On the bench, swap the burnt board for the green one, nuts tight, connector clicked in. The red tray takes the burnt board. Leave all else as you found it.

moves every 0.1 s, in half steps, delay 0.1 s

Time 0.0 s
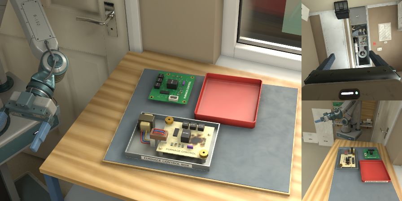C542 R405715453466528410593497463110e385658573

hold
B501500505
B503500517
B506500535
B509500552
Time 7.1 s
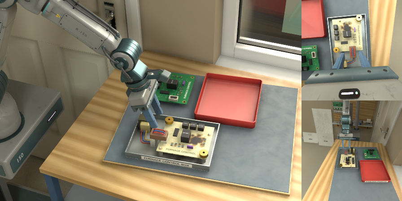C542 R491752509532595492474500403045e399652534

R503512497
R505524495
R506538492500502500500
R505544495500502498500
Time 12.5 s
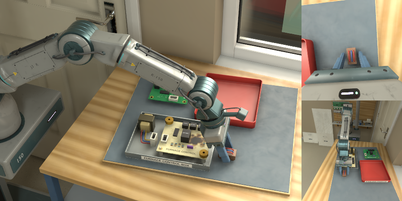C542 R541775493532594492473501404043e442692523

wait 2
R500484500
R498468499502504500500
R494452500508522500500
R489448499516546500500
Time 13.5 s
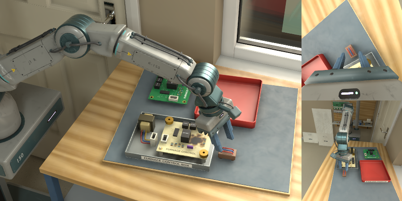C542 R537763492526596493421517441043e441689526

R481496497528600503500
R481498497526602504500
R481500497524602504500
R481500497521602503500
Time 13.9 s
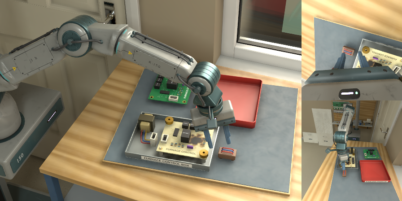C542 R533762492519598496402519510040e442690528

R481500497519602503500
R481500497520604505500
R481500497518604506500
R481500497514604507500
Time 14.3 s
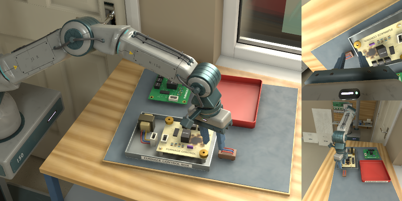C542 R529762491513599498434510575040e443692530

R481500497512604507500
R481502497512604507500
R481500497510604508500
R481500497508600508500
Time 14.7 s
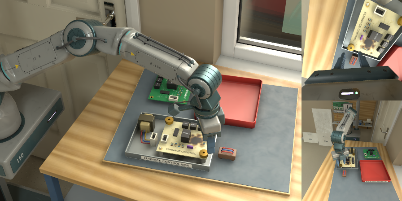C542 R525762490506600500501500600040e445694532

R485504498504582507500
R489510497501562506500e514524521
R492508500501540504500e517530529
Re511520520
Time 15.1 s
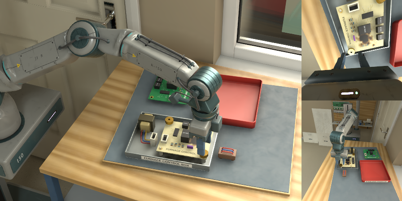C542 R523763490501600500547499588040e447699535

hold
R500498498
hold
R500500500500500500500
hold
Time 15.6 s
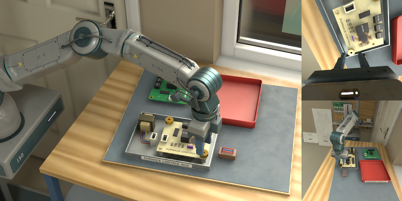C542 R523763490501600501548499588040e448699536

hold
R500502500
R500514498
R500526498
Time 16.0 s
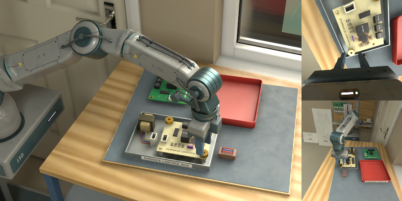C542 R523764489501600501548499588040e448699536

R501534498
R501530498
R500520498
hold
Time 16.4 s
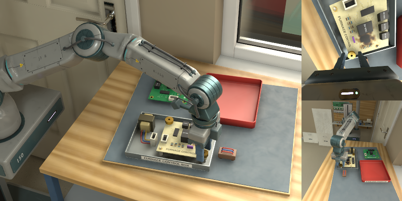C542 R523770489501600501548499588040e449701536

hold
R500498500500500500477
hold
hold
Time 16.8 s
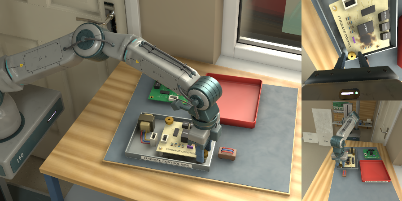C542 R523770489501600501548499588023e449701536

hold
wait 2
R500500498500456500500
R500500498500412500500
R500500498500390500500
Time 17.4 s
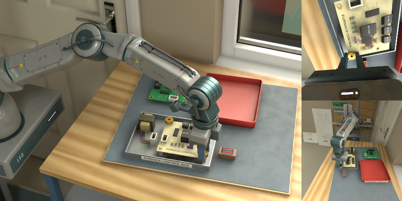C542 R523770489501600501521499598023e448701535

R500500498500390500500
R500500498500388500500e495494489
R500500498500388500500
R500500498500388500500
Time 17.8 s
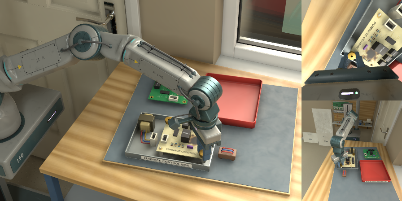C542 R523770489501600501446500584023e447699532

R500500498500388500500
R500500498500388500500
R500500498500388500500
R500500498500388500500
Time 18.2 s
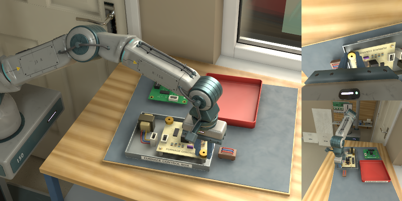C542 R523770489500600501405500530023e446697530

R500500498500388500500
R500500498500388500500
R500500498500388500500
R500500498500390500500e495494489
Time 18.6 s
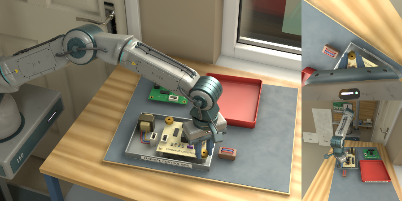C542 R523770489500600501416501445023e444695525

R499500496500390500500
R499500496500388500500
R499500496500388500500
R499500496500388500500
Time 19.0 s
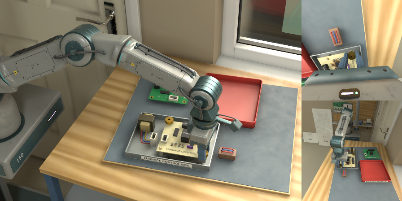C542 R523770489500600501480501402023e443694522

R499502496500388500500
R499502496500388500500
R499502496500388500500
R499502496500390500500
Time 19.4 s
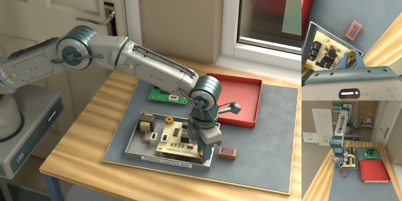C542 R523770490500600501555500417023e442693518

R499502496500390500500
R499502496500388500500
R499502496500388500500
R499502496500388498500
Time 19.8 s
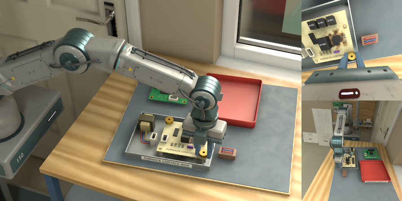C542 R523770490500600501598500480023e440693513

R499502496500388498500e495498487
R499502496500388500500
R499502496498390500500
R499502496498390500500
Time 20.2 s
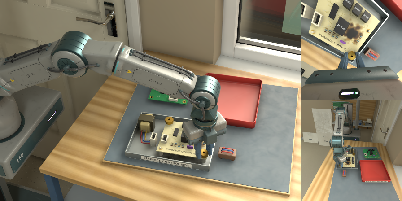C542 R523770490501600501583499556023e439693510

R499502496500394500500
R499502496500418500500
R497502497500446500500
R497504497500462500500e495504479
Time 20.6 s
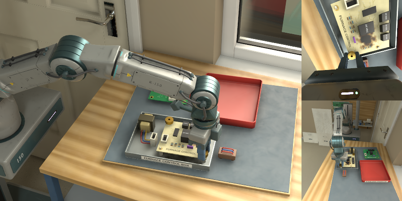C542 R523770490501600501538499592023e438693507

R497506497500466502500e491518455
R497506497500466502500e485532432
R497508497500466502500e484550419
R499506494500474500500e486544435
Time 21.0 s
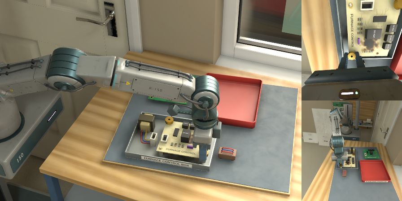C542 R523770490500600501514499599023e436698496

R499504494
hold
hold
R500500500500500500500
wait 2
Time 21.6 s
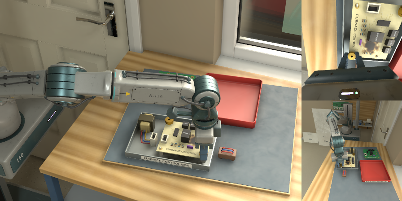C542 R523769490501600501508499600023e435701492

R500500498
R500500500500500500500
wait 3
R499502496500548500512
R499504494500590500500
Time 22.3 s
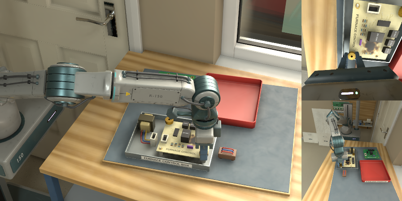C542 R523769490501600501509499600023e435701492

R499504494500612500500
R500502500500612500500
R500498502500612500500
R500500502500612500500
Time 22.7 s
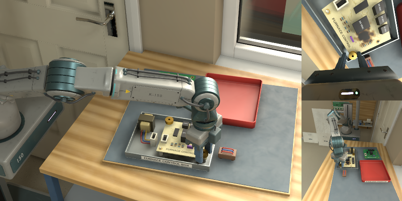C542 R523770489501600501576499565035e436698495

R500500500500612500500
R500500500500612500500
R500498500500612500500
R500498500500612500500e501492512
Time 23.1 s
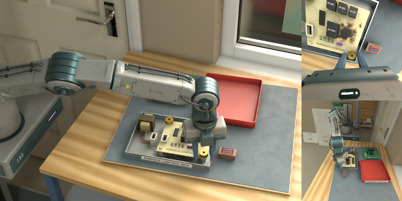C542 R523770489501600501600499491035e437696499

R500498500500610500500
R498500500500610500500
R500500500500612500500
R500500502500612500500
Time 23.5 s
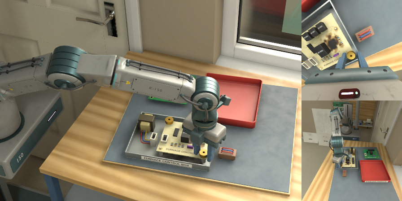C542 R523770489501600500564500424035e437695502

R500500500500612500500
R498500500500612500500
R498498500500612500500
R500498500500610500500
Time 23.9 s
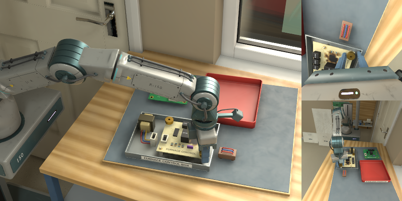C542 R523770489500600501491501400035e438693506

R500500500500610500500
R500500500500612500500
R500500500500612500500
R500500502500612500500
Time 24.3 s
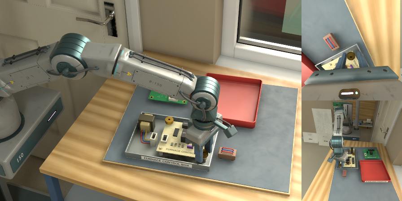C542 R523770489500600501430501429035e439693510

R500500500500612500500
R500500500500612500500e503500512
R500500500500610500500
R500500500500610500500
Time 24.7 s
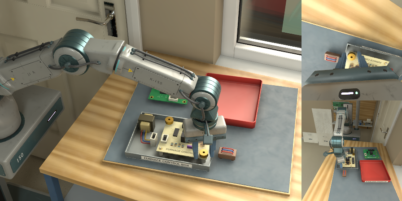C542 R523770489500600501400500510035e441693514

R500498500500612500500
R500498502500612500500
R500500500500612500500
R500500500500612500500
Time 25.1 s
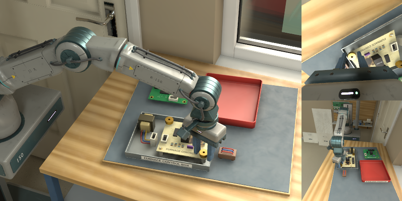C542 R523770489500600501437499577035e442693518

R500500500500612500500
R500500500500606500500
R500500500500582500500
R500500500500554500500
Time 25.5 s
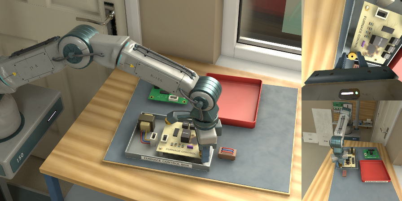C542 R523770489500600501507499600035e443693521

R498500500498538500500
R498502500498534500500e510510533
R498502500500534500500e523526558
R500500502500534500500e531544575
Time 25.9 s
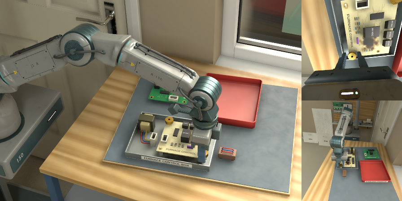C542 R523770489500600501532499595035e444694524

R502496501500524500500e522538556
R502496501
hold
R499500496500500500483
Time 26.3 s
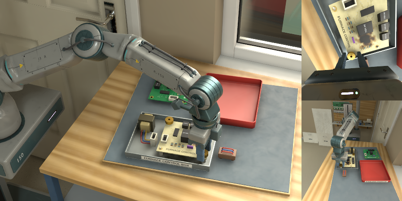C542 R523770489501600501548499588035e448701535

R500500498
hold
hold
hold
R500500500500470500500
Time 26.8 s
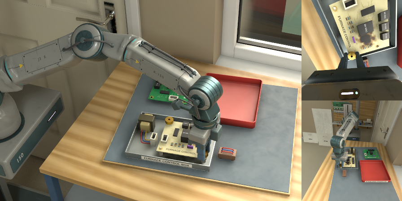C542 R523770489501600501548499588024e448701535

R500500500500426500500
R500500500500396500500
R500500500500390500500
R498500500500388500500e496490491
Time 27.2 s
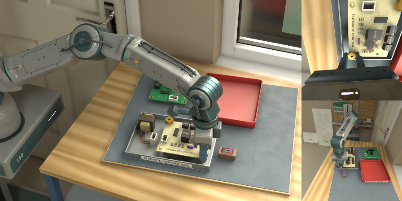C542 R523770489500600501498499600024e447699532

R498500500500388500500
R498500500500388500500
R498500500500388500500
R498500500500388500500
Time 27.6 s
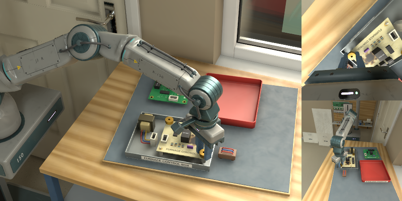C542 R523770489500600501428500569024e446697530

R498500500500388500500
R498498500500388500500
R498498500500388500500
R498498500500390502500
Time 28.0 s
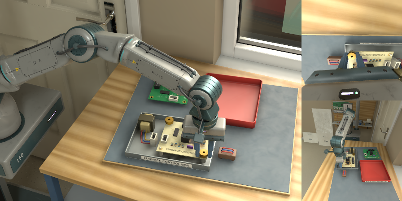C542 R523770489501600500400501497024e444694526

R498498500500390502500
R498498500500388502500e495498487
R498498500500388502500
R498498500500388502500
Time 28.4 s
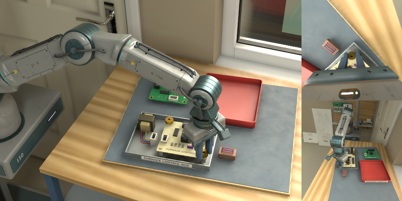C542 R523770489501600500431500427024e443694523

R498498500500388500500
R498498500500388500500
R498498500500388500500
R498498500500388502500
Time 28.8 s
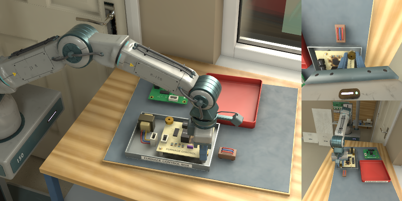C542 R523770490501600500503500400024e442692519

R498498500500388502500
R498498500500388500500
R498498500500388500500
R498498500500388500500
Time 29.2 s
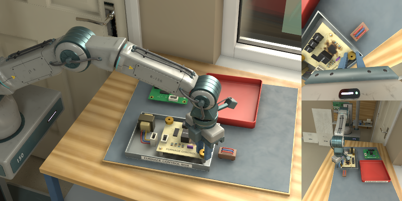C542 R523770490501600500573500432024e440692515

R498498500500390500500
R498498500500390500500
R498498500500388500500e497500486
R498498500500388500500
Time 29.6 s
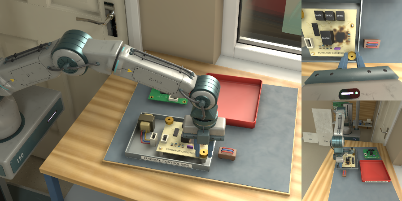C542 R523770490501600500600499504024e439692511

R498498500500388500500
R498498500500388500500
R498498500500390502500
R499498502500410502500
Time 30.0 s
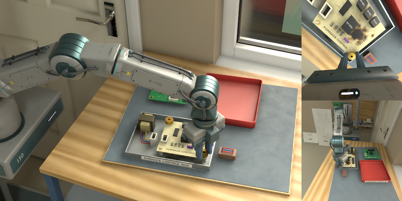C542 R523770490501600500568499574024e438693507

R499498502500438500500
R499498502500458500500
R499500502500464500500e494508477
R499502502500466502500e489524449
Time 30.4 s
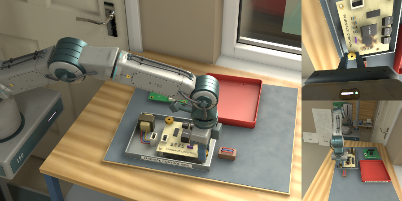C542 R523770490501600500531499595024e437694504

R497502503500466502500e486542425
R498500500502472500500e486544429
hold
R498500500502496500500
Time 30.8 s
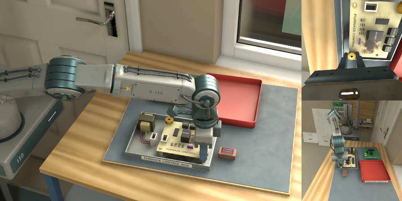C542 R523769490501600500509500600024e435700492

hold
hold
R498500500500544500510
R498500500500588500500
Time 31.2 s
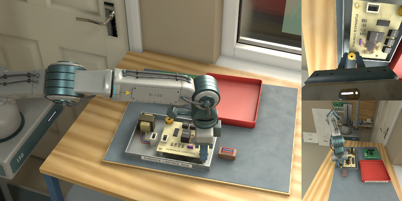C542 R523769490501600500510499599024e435700493

R500500500500612500500
R500500500502612500500
R500500500500612500500e502494510
R500500500500612500500
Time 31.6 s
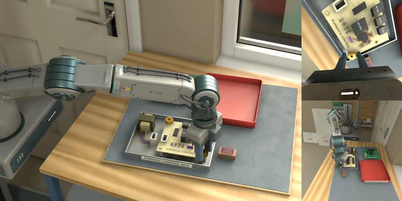C542 R523770490501600501576499565034e436698496

R500500500500612500500
R500500498500612500500
R500498500500612500500
R500500500500612500500
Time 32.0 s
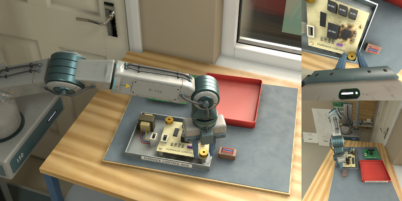C542 R523769490501600500600499491034e436696499

R500500500500610500500
R500500500500610500500
R500500498500612500500
R500500500500612500500
